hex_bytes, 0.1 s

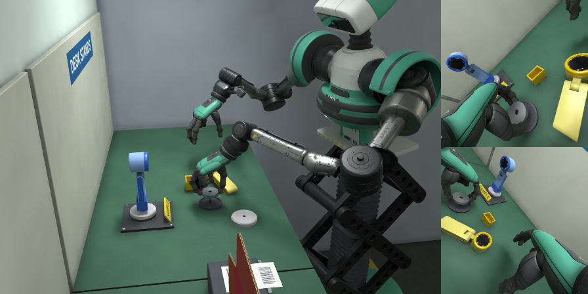R -51 550 1348, 1 100 1, -87 1 -48, 89, tips 15 -5 124, 24 99 125, 6 99 125, -10 40 66, -21 39 59. L -35 616 1092, 1 100 0, 100 -1 -5, 43, tips 15 -17 124, 23 -75 125, 6 -76 125, -10 -43 56, -22 -42 51. Base. Camera 666, 0 40 92, 100 1 0

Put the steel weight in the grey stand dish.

80080080080080080013080080080080080080080080080080080080080080080080280380A800800800B47800800800800800800800800800800800800800800800800800800
